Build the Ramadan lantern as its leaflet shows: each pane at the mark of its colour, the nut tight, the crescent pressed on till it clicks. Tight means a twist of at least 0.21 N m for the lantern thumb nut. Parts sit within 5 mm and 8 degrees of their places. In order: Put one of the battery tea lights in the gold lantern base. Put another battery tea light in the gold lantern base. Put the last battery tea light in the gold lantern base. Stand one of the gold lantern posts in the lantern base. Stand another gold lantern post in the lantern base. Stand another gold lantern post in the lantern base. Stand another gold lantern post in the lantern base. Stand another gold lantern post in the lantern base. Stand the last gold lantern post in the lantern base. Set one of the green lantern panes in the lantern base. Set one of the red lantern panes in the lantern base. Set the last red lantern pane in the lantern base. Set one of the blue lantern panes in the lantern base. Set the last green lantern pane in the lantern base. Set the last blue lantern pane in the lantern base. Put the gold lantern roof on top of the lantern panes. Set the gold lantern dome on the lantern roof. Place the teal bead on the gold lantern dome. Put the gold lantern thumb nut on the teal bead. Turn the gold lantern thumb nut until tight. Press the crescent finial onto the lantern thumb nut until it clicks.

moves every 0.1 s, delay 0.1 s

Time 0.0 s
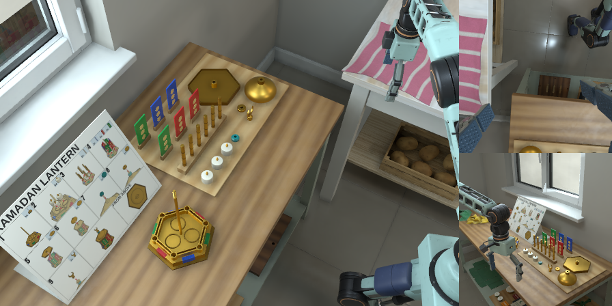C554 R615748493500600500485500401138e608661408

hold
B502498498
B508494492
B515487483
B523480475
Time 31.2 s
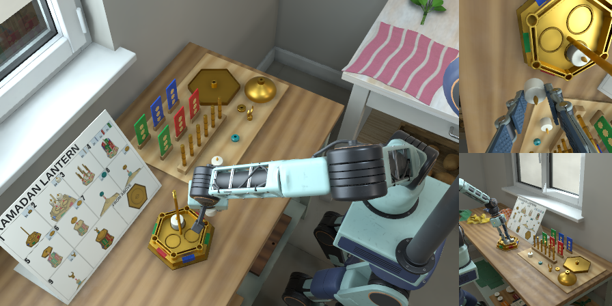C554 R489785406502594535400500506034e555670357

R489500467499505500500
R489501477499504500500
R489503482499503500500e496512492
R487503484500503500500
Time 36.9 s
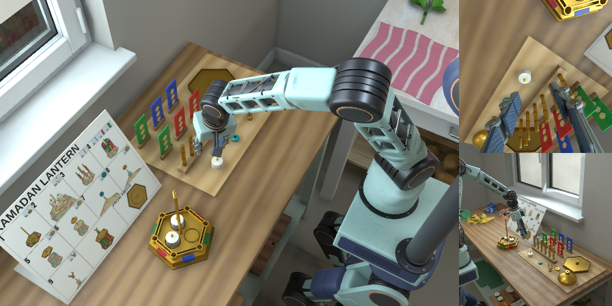C554 R490770450491596526406500466054e557651391

R508541523
R506533518
R504523512
R502512506
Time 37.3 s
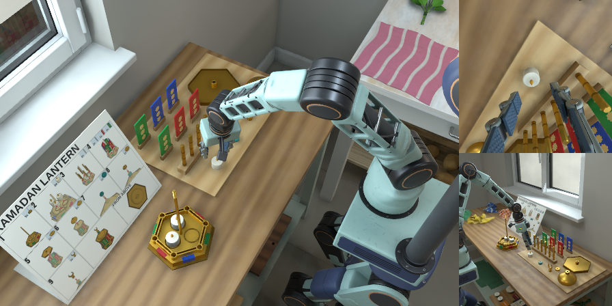C554 R492787459491596526406500466054e545658400

R501504502500500500500
hold
R500500500
hold
R500506500
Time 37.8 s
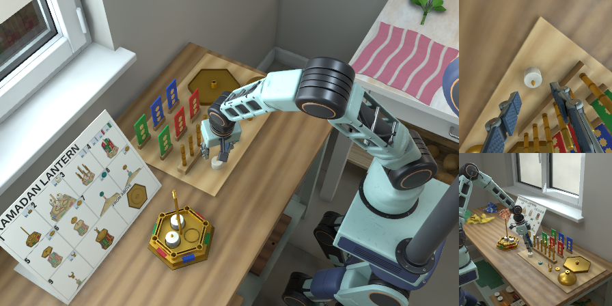C554 R493788460491596526406500466054e544659400

R500517500
R501525501
R500526501
R500520500500500500460
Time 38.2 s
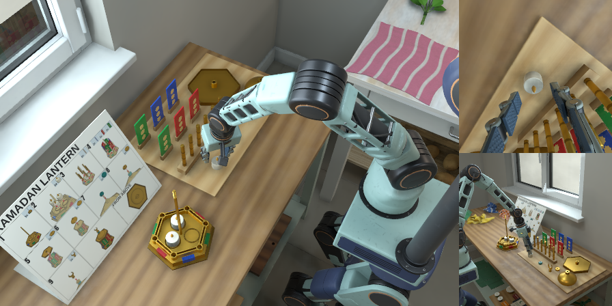C554 R493796460491596526406500466054e539663402

R500510500500500500460
R500503500500500501460
R501501500500500500460
R501501500500500500490
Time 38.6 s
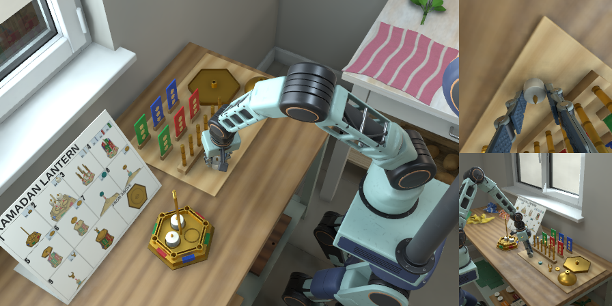C554 R493800460490596526406500466035e538665403

R500501500500500500490
R500501500500500500490
hold
hold
hold
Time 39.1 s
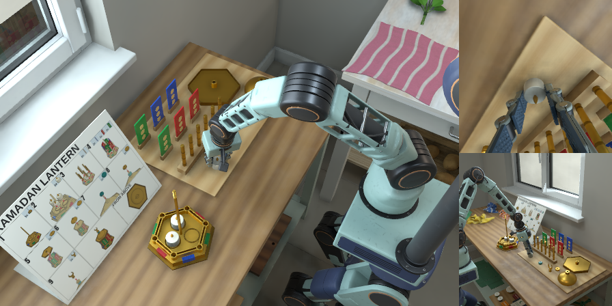C554 R493800460490596526406500466034e538665403

R500495500
R500489498500499500500
R500487488500496500500
R500490477500493500500
R497491465500488500500
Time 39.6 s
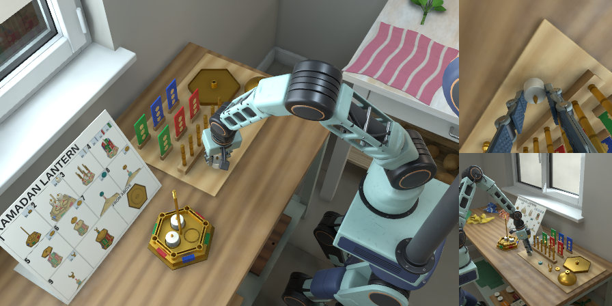C554 R493796457489596526407500462034e542661400

R496489455500484499500
R494489451500483499500
R493489451500483500500e518490479
R493490451500483500500
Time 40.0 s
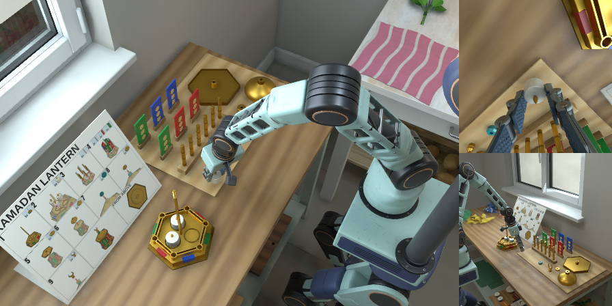C554 R491792438484596523418500442034e550656391

R492489451500482500500
R491491453499482500500
R489493455499482500500
R487496457499483499500
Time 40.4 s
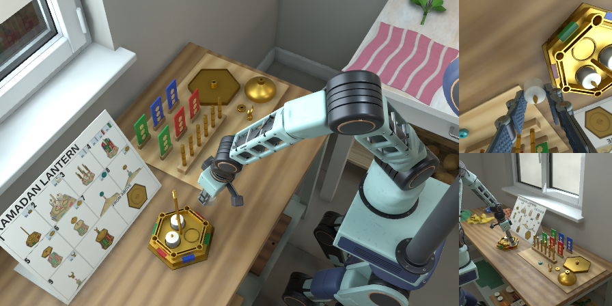C554 R488787417478596518437500422034e556653386

R484498460500483500500
R481502468500484500500
R481506477499487500500
R484507486499491500500
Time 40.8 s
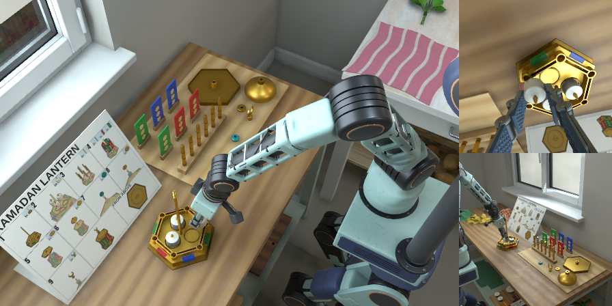C554 R481787401475596513457501410034e554655384

R489505492499494501500
R495502497
hold
R500500500500500500500
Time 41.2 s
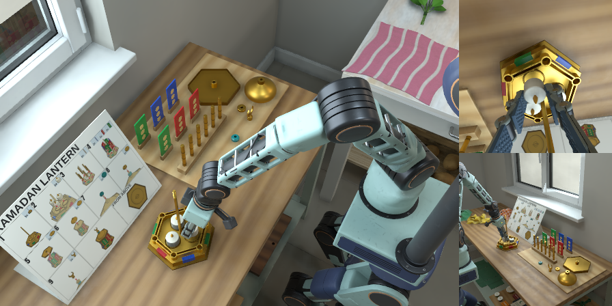C554 R477789398474596510464500407034e552656385

R500500500
R500501500
R500505500
R500509499
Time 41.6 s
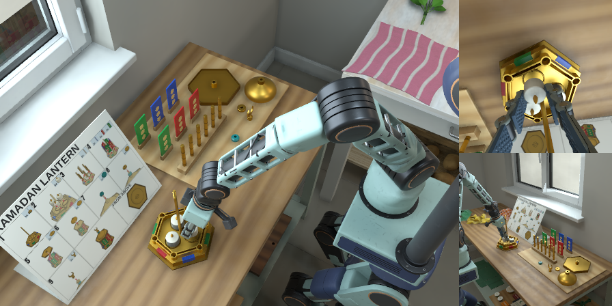C554 R477790398474596510464500407034e551657385

R499510499
R500509500
R500508500
R500507500
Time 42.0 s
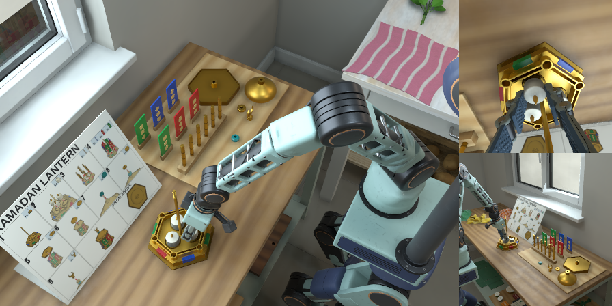C554 R476794398474596510464500407034e549658384

R500506500
R500504500
R500502500
hold
hold
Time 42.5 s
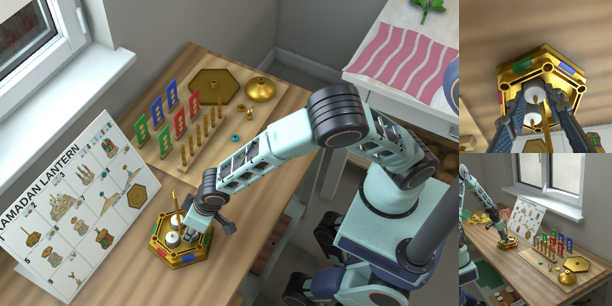C554 R476796398474596510464500407034e548659384

R500502500500500500510
R500502500500500500509
hold
hold
R500494500
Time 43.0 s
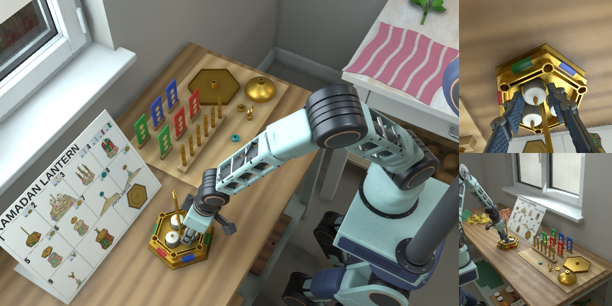C554 R476796398474596510464500407043e547660384

R500485500
R503480500
R509482499
R515486500500502499500
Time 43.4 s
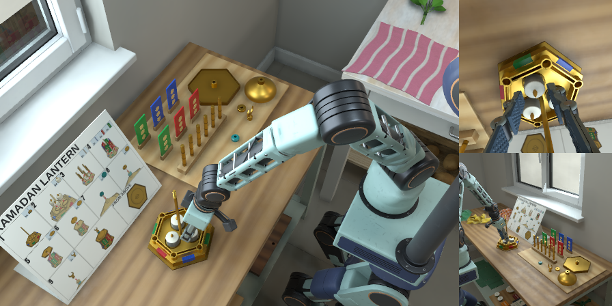C554 R477791398474596510464500407043e551657385

R520489505500504498500
R516489515499508498485
R506487530498513496500
R496486541497516495500
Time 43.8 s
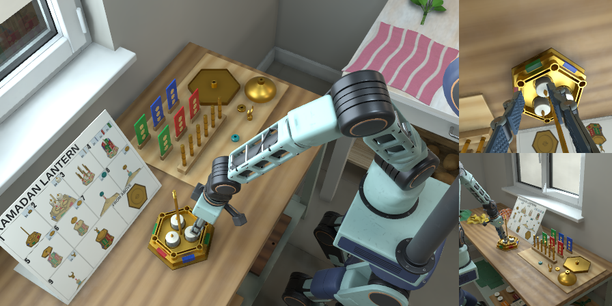C554 R484785402477597511456500410041e557652387

R489485546497518495500
R487485547497518495500e484508512
R486486546496518495500
R485486547496518496500
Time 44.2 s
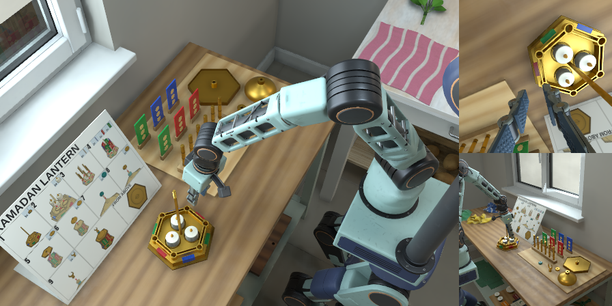C554 R480779419486598511437500423028e553653392

R485486547496518496500
R485486547496518496500
R485487546495517497500
R486489543495517498500
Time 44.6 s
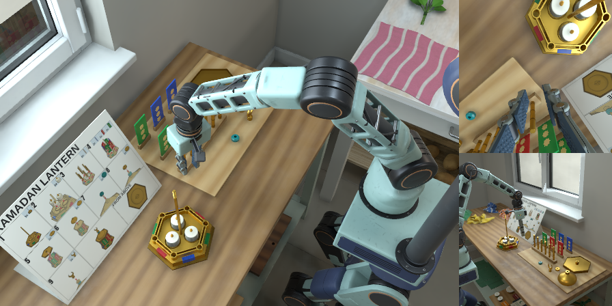C554 R473772442496600506416500445028e542660403

R488493536496515498500
R491497525497512499500
R494502515498508500500
R497504506499504500500
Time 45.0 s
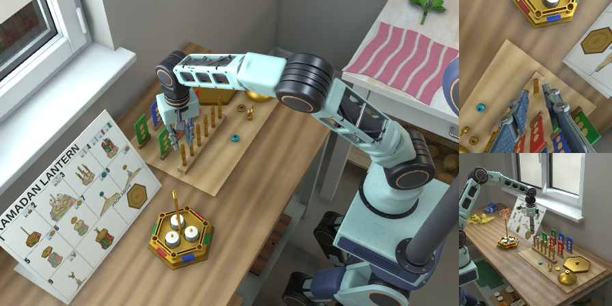C554 R469769455500600501407500462028e536666410

hold
hold
hold
R501509501
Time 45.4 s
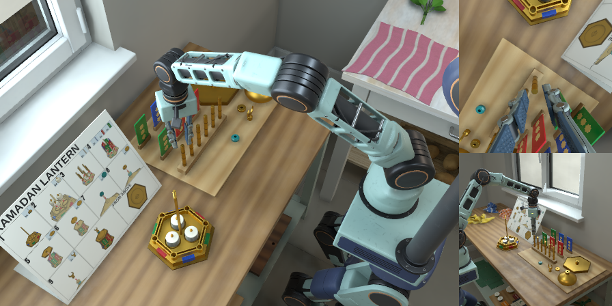C554 R468770456500600500406500466028e535667412

R501519501
R501523501500501500500
R500519500
R500511500
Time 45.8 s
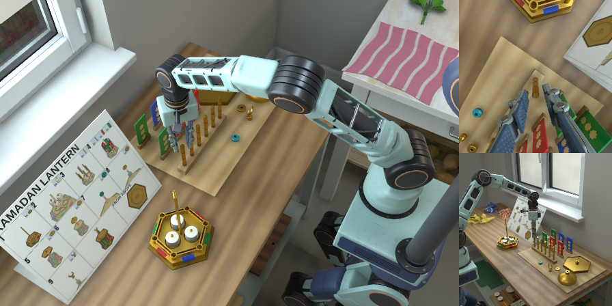C554 R468777457500600500406500466028e533670412

hold
hold
R500499500500500500472
R500500500
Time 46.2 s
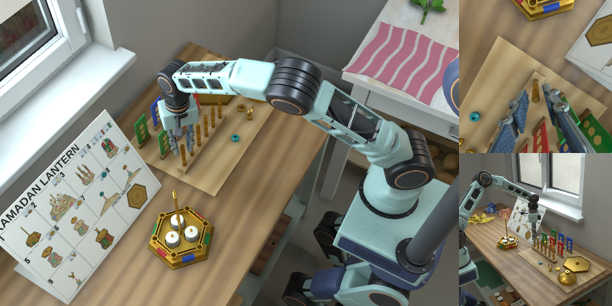C554 R468779457500600500406500466028e532670412

hold
hold
hold
hold
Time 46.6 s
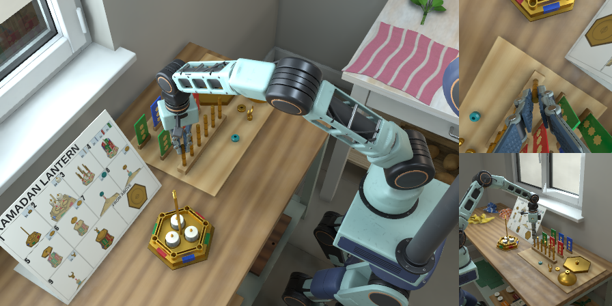C554 R468779457500600500406500466011e532670412

hold
hold
R500489500
R500477500
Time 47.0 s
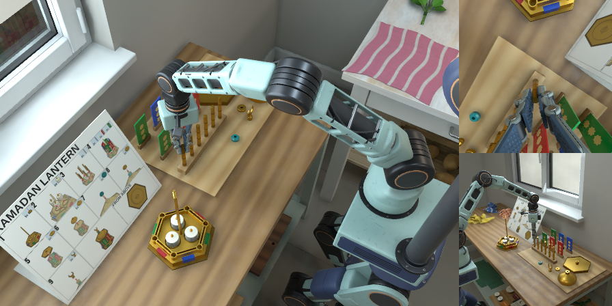C554 R468778457500600500406500466011e533670412

R500471500
R500473498
R501480485e508490488
R503487471e510489480
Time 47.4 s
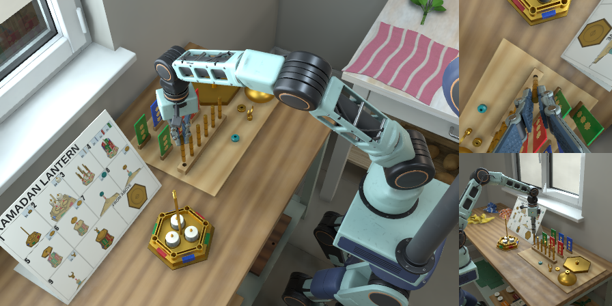C554 R469767455500600500406500466011e537665410

R503491461
R504493460
R503495469
R502496477
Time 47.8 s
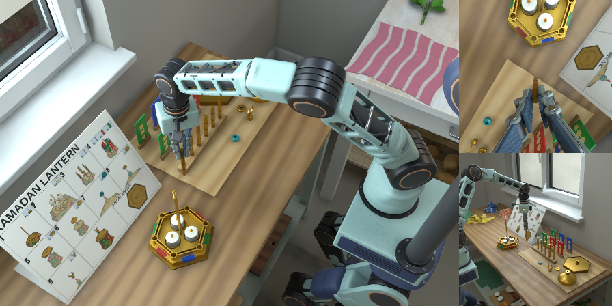C554 R470763439500600501406500466011e542660402

R502497476
R503496469
R503497462
R503499460
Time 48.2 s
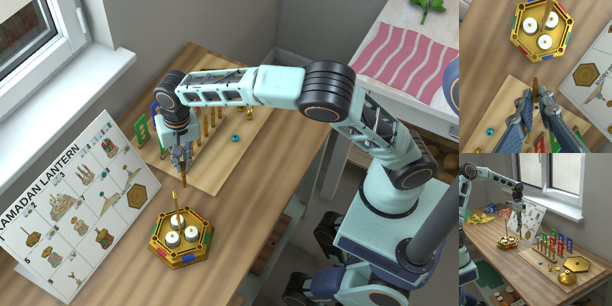C554 R471762426500600500406500466011e546658396

R503504469
R502507483
R501506494
hold
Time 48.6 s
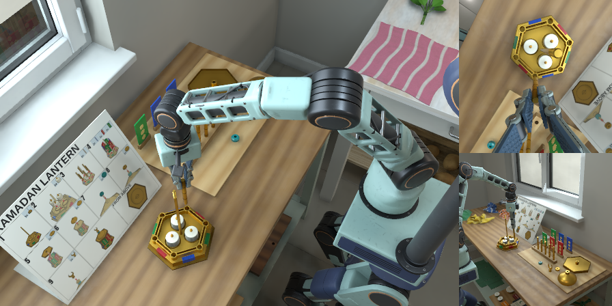C554 R472764417500600500406500466011e547657392

hold
hold
R501505500
R501510500
R501511500
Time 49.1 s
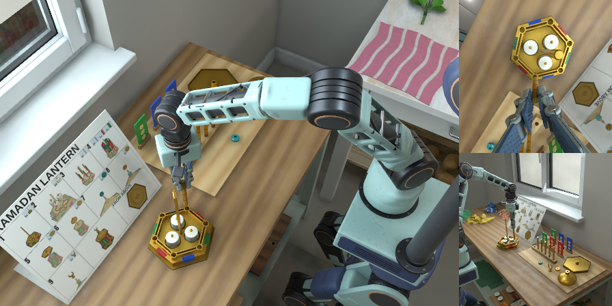C554 R473766417500600500406500466011e547658392

R500509500
R500508500
R501508500
R501508500
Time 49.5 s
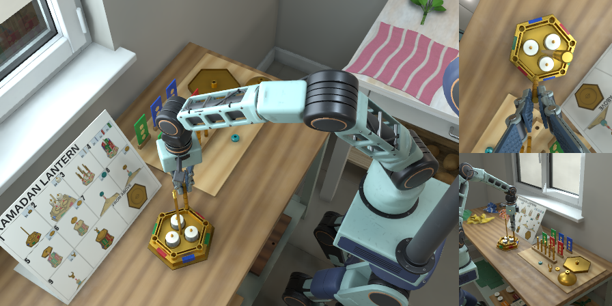C554 R473770417500600500406500466011e545659392

R500508500
R500508500
R500507500
R500506500
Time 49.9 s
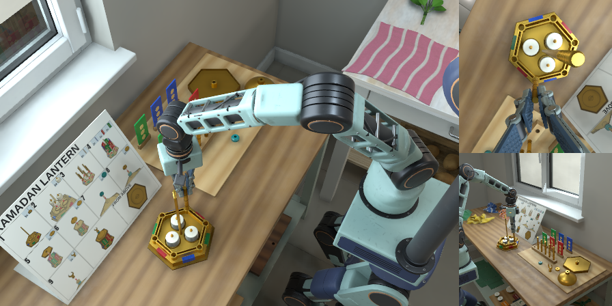C554 R473773417500600500406500466011e544660392

R500505500
hold
hold
R500502500500500500515
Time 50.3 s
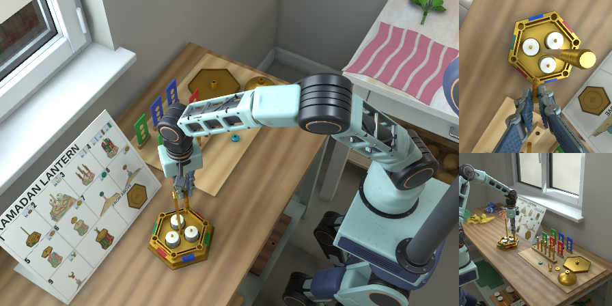C554 R473775417500600500406500466011e544661392

hold
hold
hold
hold
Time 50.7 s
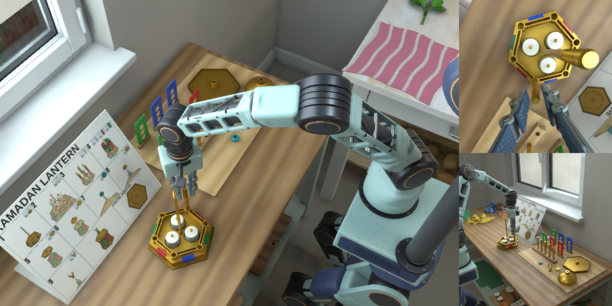C554 R473775417500600500406500466026e543661392

hold
R500494500
R500486499
R499477500e509493497
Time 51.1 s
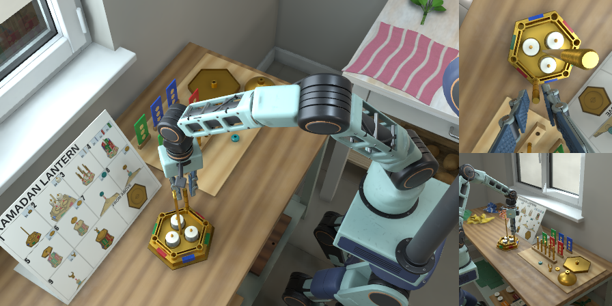C554 R473774417500600500406500466026e544660392

R499470501
R500473509
R501482524
R501492538500500500503
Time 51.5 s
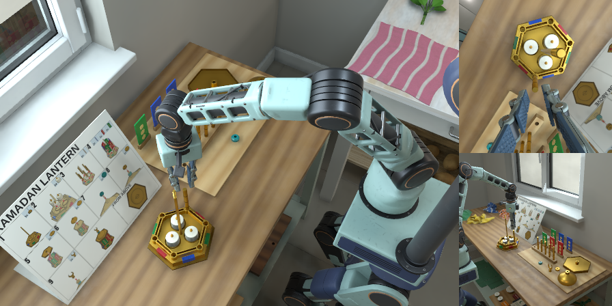C554 R473763418500600500406500466026e548657393

R501500546
R501504549
R500506551
R501507550
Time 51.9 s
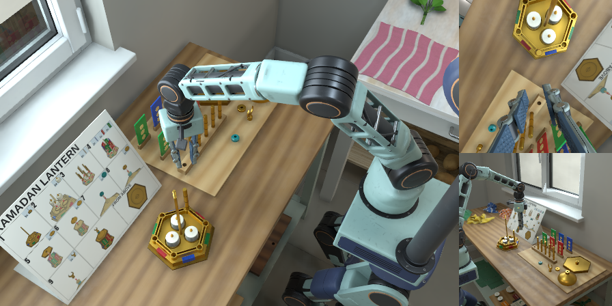C554 R473762437500600500406500466029e545658401

R501509550
R501509545
R501510539
R501510528e491511512
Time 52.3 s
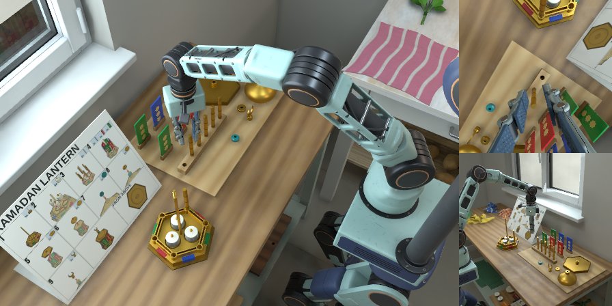C554 R473766460500600499406500466029e538664414

R500510516
R500508506
R500504502
hold
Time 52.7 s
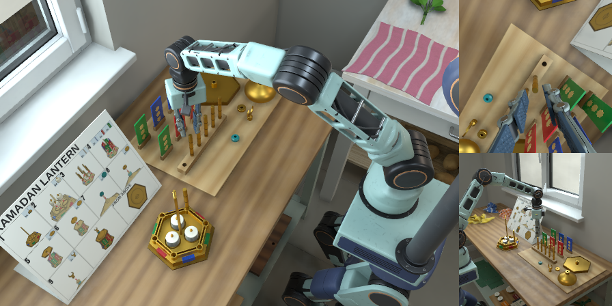C554 R473770466500600500406500466029e536666416

hold
hold
R500509499
R500519499
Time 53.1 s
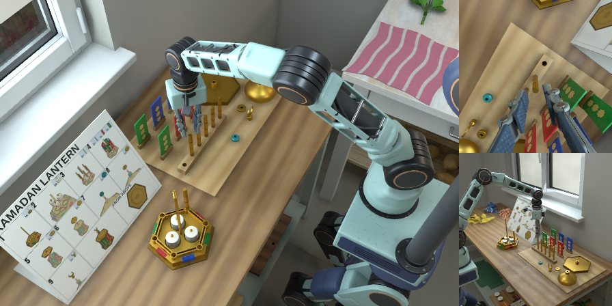C554 R473770466500600500406500466029e536666416

R500523500
R500519501
R500511500
R500504500
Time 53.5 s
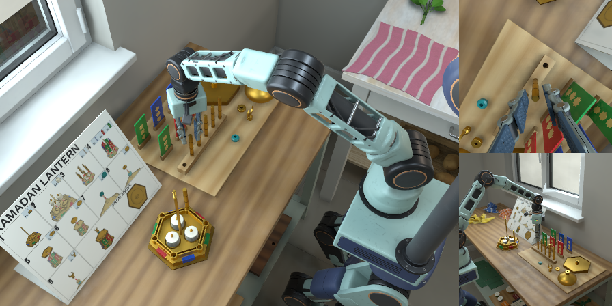C554 R473779466500600500406500466029e533670417

hold
R500499500500500500471
hold
hold
hold
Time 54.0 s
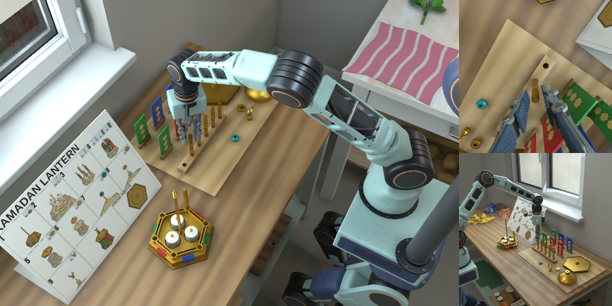C554 R473779466500600500406500466020e533670417

hold
hold
hold
hold
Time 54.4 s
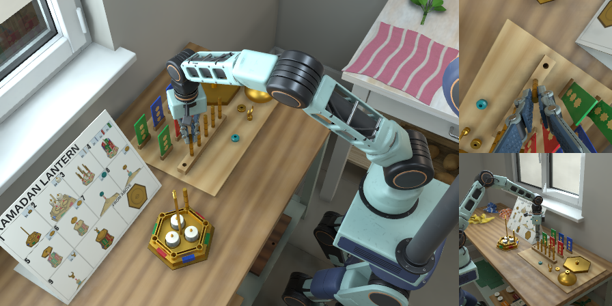C554 R473779466500600500406500466011e533670417

R500491500
R500481500
R500473500
R500473499
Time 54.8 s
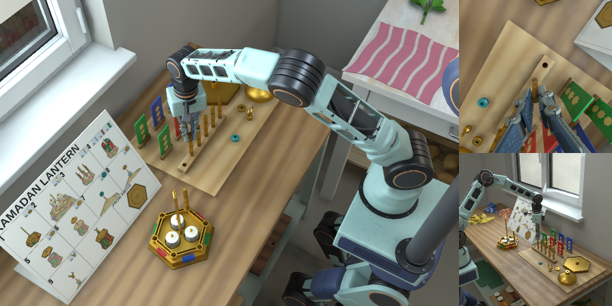C554 R473775466500600500406500466011e535668416

R497479492
R494488482
R490492469
R486493458
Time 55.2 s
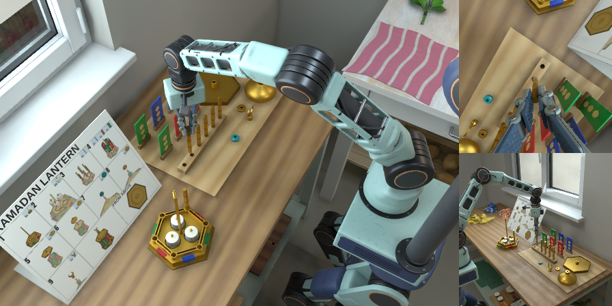C554 R472766463500600500406500466011e537665414

R485494453
R484495451e500500475
R484495452
R484495452
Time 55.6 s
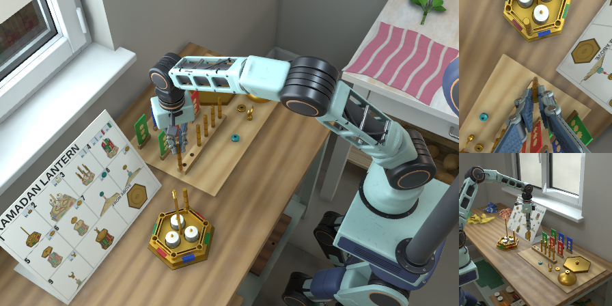C554 R465763441500600500406500466011e538664402

R484496452
R484497452
R486499456
R489501464
